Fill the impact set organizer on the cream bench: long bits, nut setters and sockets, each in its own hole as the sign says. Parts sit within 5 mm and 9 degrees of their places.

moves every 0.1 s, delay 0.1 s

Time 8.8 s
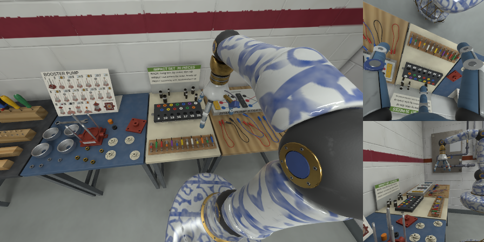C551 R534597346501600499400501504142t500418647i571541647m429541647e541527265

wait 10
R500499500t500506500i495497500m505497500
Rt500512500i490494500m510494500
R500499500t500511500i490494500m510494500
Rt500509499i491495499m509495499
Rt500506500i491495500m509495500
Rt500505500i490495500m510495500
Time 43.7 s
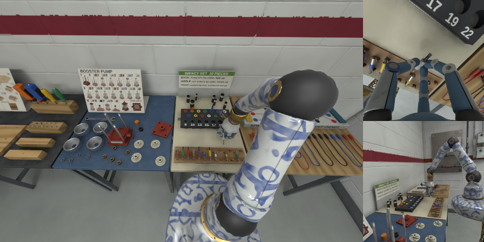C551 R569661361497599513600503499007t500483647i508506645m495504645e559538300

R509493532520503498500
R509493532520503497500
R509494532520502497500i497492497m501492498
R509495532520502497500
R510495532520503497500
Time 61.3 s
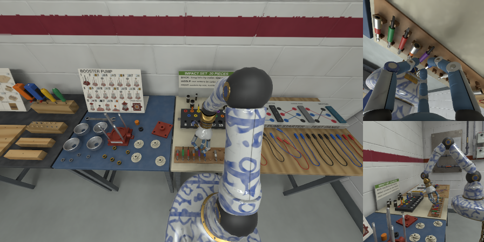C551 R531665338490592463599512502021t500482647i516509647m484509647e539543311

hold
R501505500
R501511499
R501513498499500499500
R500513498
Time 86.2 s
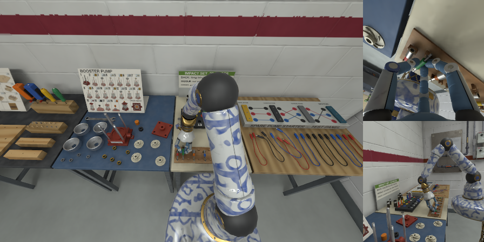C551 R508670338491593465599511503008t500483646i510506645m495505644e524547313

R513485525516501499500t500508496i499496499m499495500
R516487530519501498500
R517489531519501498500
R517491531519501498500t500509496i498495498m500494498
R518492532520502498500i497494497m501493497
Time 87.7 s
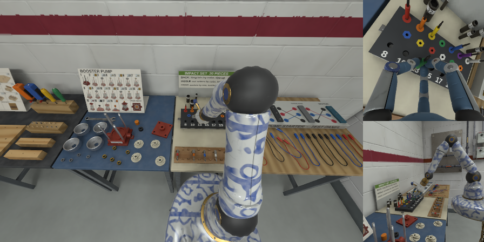C551 R536656391501578563600498501008t500483646i510506645m495504645e536539305

R518498533521501498500
R518499533521501499500e507520528
R517501532520501499500e506524530
R516503531519501499500
R513508524515501499500
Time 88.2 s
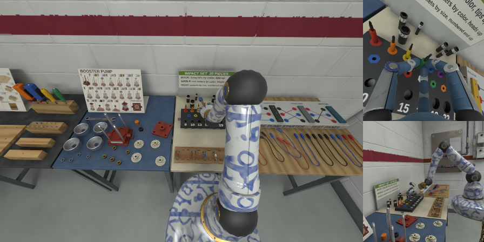C551 R545655409504550586600495498008t500483646i510506645m495504645e542548318

R508512515511501499500
R504509506
R501504501t500509496i500495499m500493499
Rt500507497i501497500m499495500
Rm499495499
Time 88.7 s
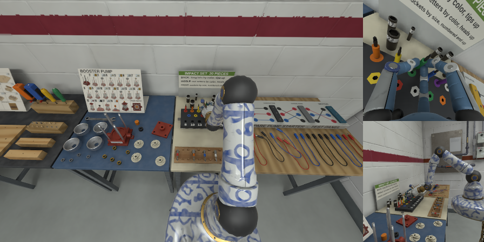C551 R548658415506539592600495496008t500483646i511506645m495504645e543558327

Rt500508496i500496499
Rt500509496
hold
hold
R501501500496500503500
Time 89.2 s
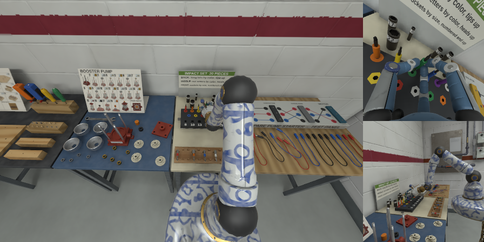C551 R548658415506539592600495496009t500483646i511506645m494505645e543558327

R502502500493500505500
R501502500495500503500
R500503501498500501500
R500505500
R501505500
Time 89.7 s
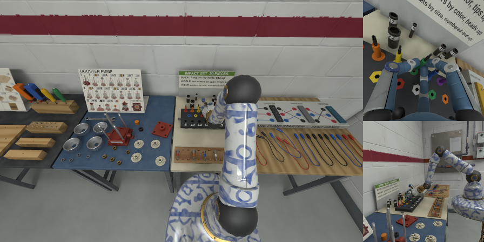C551 R549660415504545589600499496009t500483646i511506645m494505645e545557326

hold
hold
hold
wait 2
R500504500
R500508500
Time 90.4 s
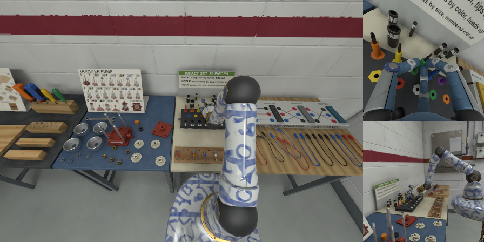C551 R549661415504545589600499496009t500483646i511506645m494505645e545557327

R500509500
R500508500t500506497i500497499m500496499
R500505500t500502499i500499500m500499500
R500502500t500499500i501500500m499500500
Rt500499500i501501500m498501500
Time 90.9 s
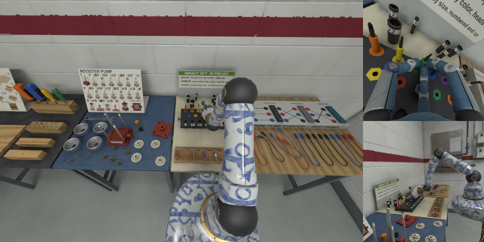C551 R549665415504545589600499496009t500483646i511506645m494505645e545560329

Rt500498500i502501500
R500500500i502501500m498501500
hold
Ri502501500m496502500
Rt500501500m493503501
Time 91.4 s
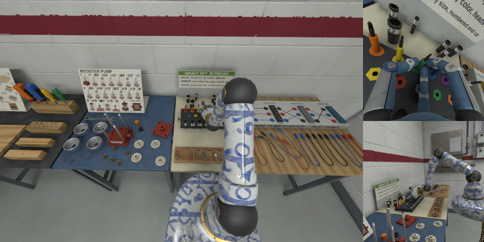C551 R549665415504545589600499496014t500480646i513508646m492506645e545561329

Ri502501500m493503501
R500498497i502501501
R500492490499499499500m497501501
R501488483497497497500
R504490480493494493500
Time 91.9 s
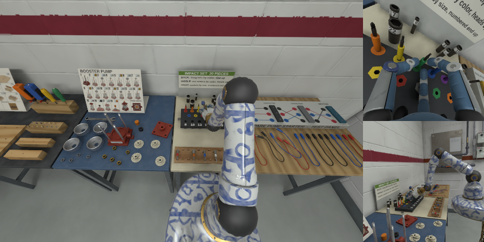C551 R549664413504546589600499497020t500481646i516509646m485509646e546559328

R507494481490491490500t500497500i503502500m496502500
R509496481488490489500
R510496481487490489500
R510497481487490489500
R510497481486489490500
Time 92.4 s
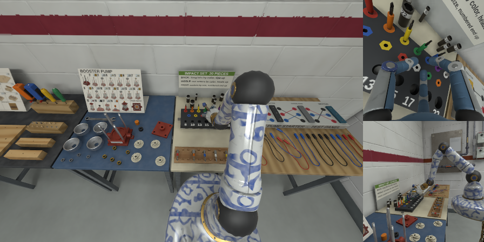C551 R552661402500561579597482514027t500479646i518511646m481511646e547548318

R511498481485490491500
R511498480485490492500
R511499480485490493500
R512499480484490493500
R512499480484490494500
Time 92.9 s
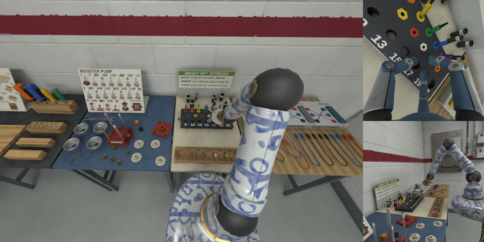C551 R558660391497580560589474538028t500478646i519511646m481511646e554542308

R512500480484490494500
R512499481484490495500
R512499481483490497500
R511500480483490498500
R511501480483490499500
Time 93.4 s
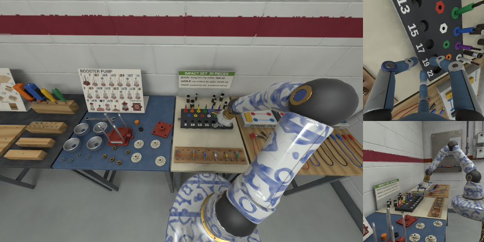C551 R565660378498595530575482563028t500478646i519511646m481511646e576544300

R510501480484489499500
R511501480484489500500e518512502
R511501481483489500500e517513505
R511501481483489501500e513513507
R511502481484489501500e511513507
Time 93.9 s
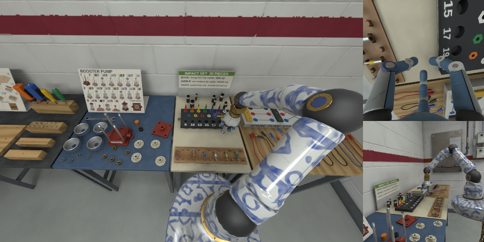C551 R571661367496600503562500578028t500478646i519511646m481511646e584549300

R511502480485488502500
R511502480485488502500
R511502481485487503500
R510503482485487503500
R510503481486487504500
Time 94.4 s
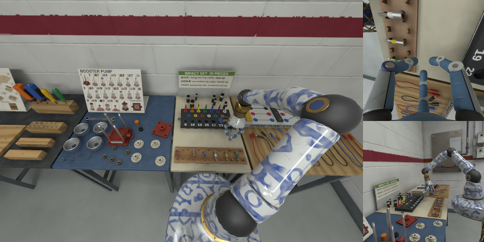C551 R577661355494596474542526587028t500478646i519511646m481511646e589556304

R510503481487487504500
R510504481487486504500
R509505482488486505500
R508505483489486506500
R506505485491488505500e507513506
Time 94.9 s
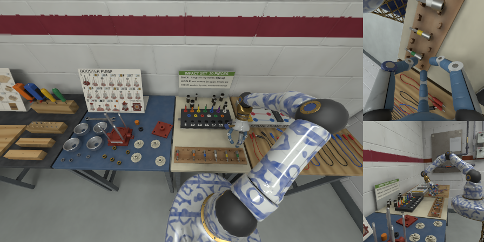C551 R582663344496587451516549585028t500478646i519511646m481511646e593563308

R503505490493491503500
R501503495
hold
R500500500500500500500
hold
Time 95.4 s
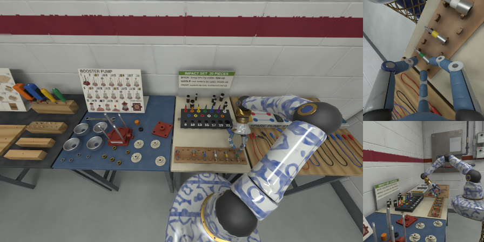C551 R584665339499581442502558581028t500478646i519511646m481511646e595567310

hold
hold
R499504494
R499509489
R500512487500500501500
R500513489
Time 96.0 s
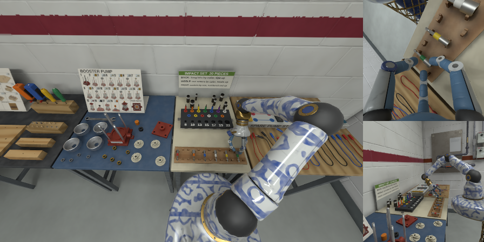C551 R583668336498581442502558581028t500478646i519511646m481511646e596567309

R500512493
R499510497
R499506498
R500503499
Ri501502501m500503501
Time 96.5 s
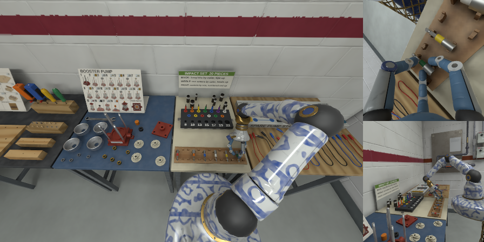C551 R583672333498581442502558581026t500478646i518509646m481509646e597568310

Rt500502500i499501501m502502501
Rt500504501i496499501m504500501
Rt500504500
Rt500505500i495498500m505499500
Rt500505500i494497500m505499500
Rt500502499i496499498m503500498
Rt500504498i493497496m506497497
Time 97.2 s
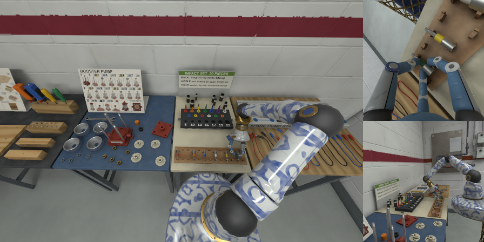C551 R583672333498581442502558581018t500483647i515508648m485508647e597568309

hold
Rt500503498m506497497
Rt500502499
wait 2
R500492502502500501500
R499485505505500502500
R496483512510501504500m506499498e503487483
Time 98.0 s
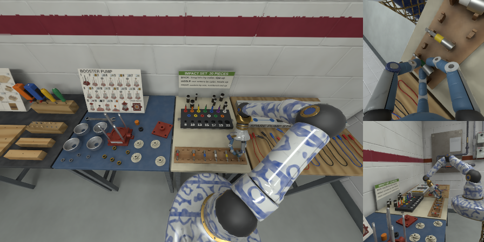C551 R583670334497582443501557582015t500486645i514507646m485506646e597567309

R494485520514502506500
R494487526517502506500
R493489528518502506500
R492490529519503505500
R491491529519504505500
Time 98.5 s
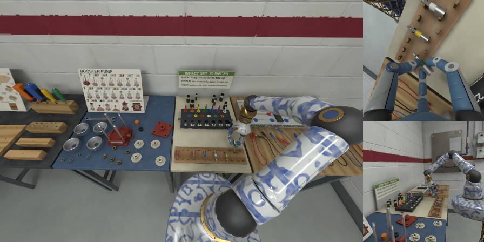C551 R579663349486595473500528596015t500486645i514506646m485506646e598560298

R491492530519504503500e503495486
R491493531519504502500
R491493531519505502500
R491493530519505501500
R491494530519505499500
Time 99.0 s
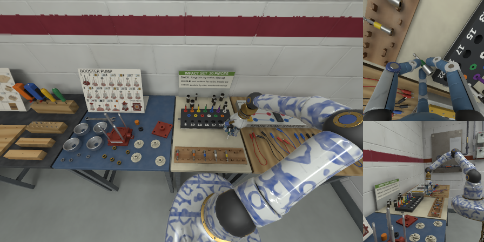C551 R575659365482598504507497600015t500486645i514506646m485506646e598557294

R491495531519506498500
R490496531519506497500
R490496530519505496500
R490496529519505494500
R490497528518505494500
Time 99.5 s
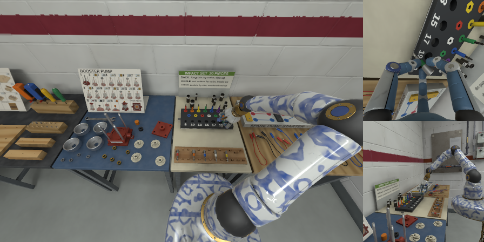C551 R570657384492590542515460590015t500486645i514506646m485506646e586548296

R491497523514504495500
R493500517510502496500
R494500514509502496500
R494498514509502496500
R493497518512503494500
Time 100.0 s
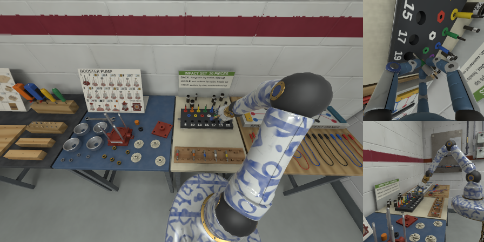C551 R566657394500581558516443580015t500486645i514506646m485506646e564543305

R495499523514503492500
R495502521513503491500
R498508513509502493500
R499508506506502496500
R500505502503501498500
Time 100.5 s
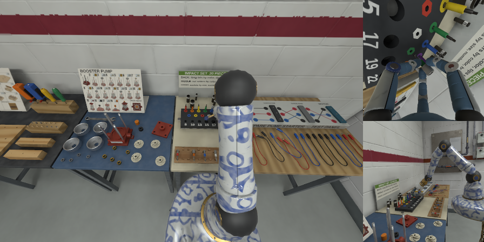C551 R564658403510568572511427567015t500486645i514506646m485506646e535548317

R500501500
hold
hold
R500503500499500499500
R500505500499500498500
R500504500499500498500
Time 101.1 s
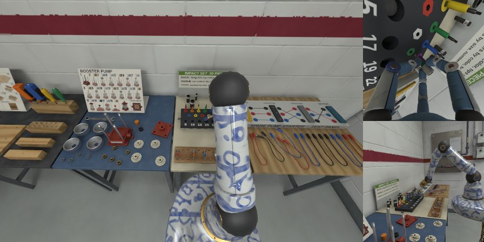C551 R564659403512567573510426566015t500486645i514506646m485506646e532550319

R499504499
R500505499
R501505500
hold
R500501500
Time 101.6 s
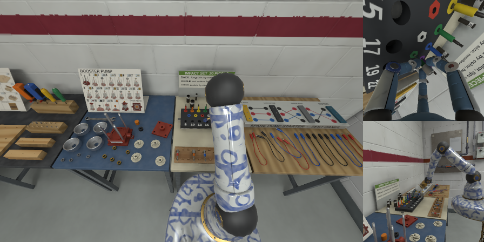C551 R564662403513568573509426567015t500486645i514506646m485506646e530552320

hold
hold
hold
R500503500
R500508500
R501509500
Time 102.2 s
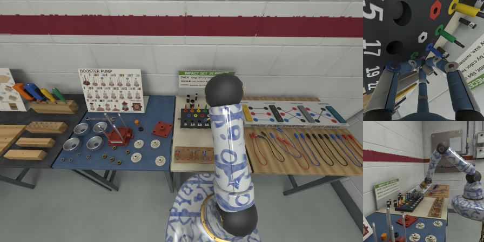C551 R564663403513568573509426567015t500486645i514506646m485506646e530552321

R501507500i496499498m504499498
R500504500i499500500m502500500
R499502500t500499500i501500500m499500500
Rt500498500i501501500m499501500
Rt500497500i501501500m498501500
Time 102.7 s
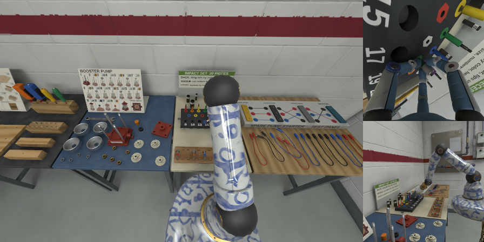C551 R564666403513568573509426567016t500486645i515506647m484506647e530555323

Rt500497500i502502500m498502500
Ri502502500m498502500
Rt500498501i502502500
R500498498t500497501i502502500m499502500
R500489494i501502500m500502500e498491491
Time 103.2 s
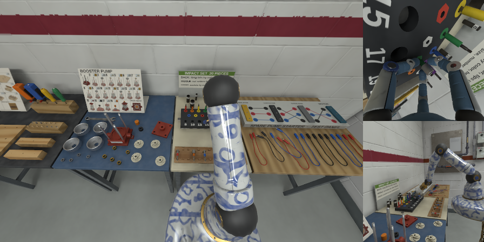C551 R564666403513568573509426567023t500481646i518509647m482509647e530554323

R499481489497500500500e501482483
R499482482490500499500t500499500
R500489478484500498500i499500500m501500500
R502494475482500498500t500503499i495498498m505497498
R502496474481500498500t500501500i498500500m501500500
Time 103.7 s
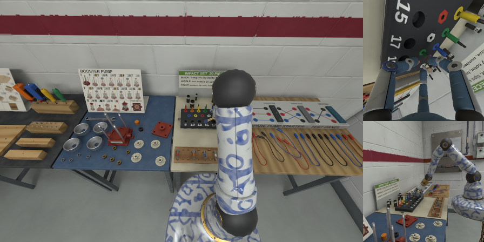C551 R564660395514578561508438578025t500479646i518510646m482510647e533546314

R503497473480500498500t500502500i497498499m504498499
R504497474480500499500t500498501i502501501m499501501
R503499474480500500500t500500501i501500501
R502500474480501501500i501501501
R502501473480501501500
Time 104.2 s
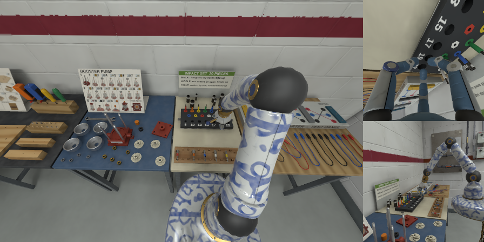C551 R565659379516594530507468595022t500480647i517509647m484509646e550540306

R502502473480501502500
R502502474480501503500
R502503474480501503500
R502503474481500503500
R503504474481500504500
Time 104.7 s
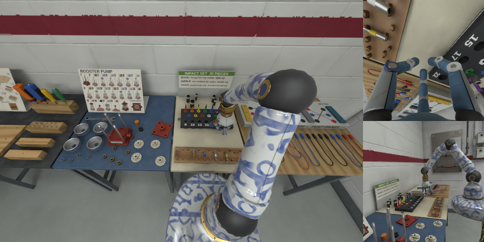C551 R566660364513599495509504600022t500481647i517510647m484509647e557542307

R503504474481501504500
R503504475481501504500
R502504475481500505500
R502505475481500505500
R503507475481500505500
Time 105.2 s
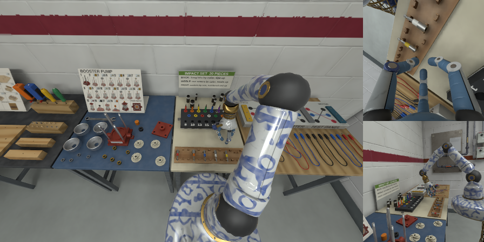C551 R568662349505592462507538592022t500481647i517510647m484509647e562547313

R503508477482499505500
R501508481485499505500
R500507486489499504500
R500504493
hold
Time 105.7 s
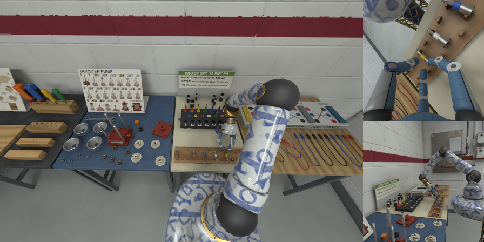C551 R568665338498579438502562579022t500481647i517510647m484509647e567556321

R500500500
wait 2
R500500499
R500503494
R500507488
R500511487
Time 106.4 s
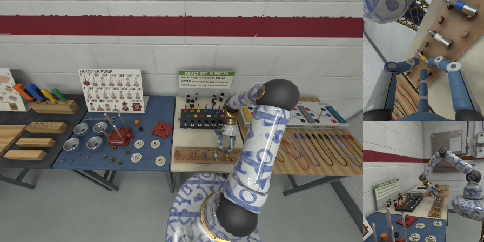C551 R568666336498579439502562579022t500481647i517510647m484509647e567556321

R500513489
R500512492499500500500
R500510496
R500506498
hold
